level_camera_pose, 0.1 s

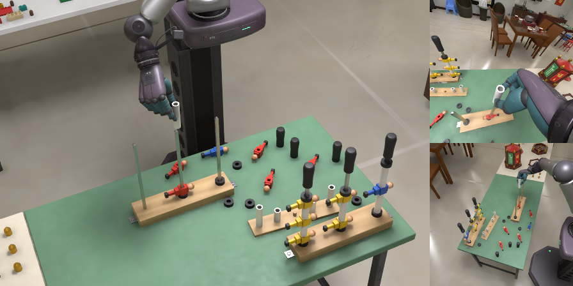R -151 1109 1318, 39 92 -4, -10 0 -100, 6, tips 15 32 124, 16 61 126, 7 45 63, -10 43 56, -22 42 51. Base. Camera 1464, -3 68 73, 100 4 0
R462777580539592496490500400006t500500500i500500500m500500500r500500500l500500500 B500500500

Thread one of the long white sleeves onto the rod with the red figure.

R454777581539592496490500400000t501506499i501493498m500500501r500500501
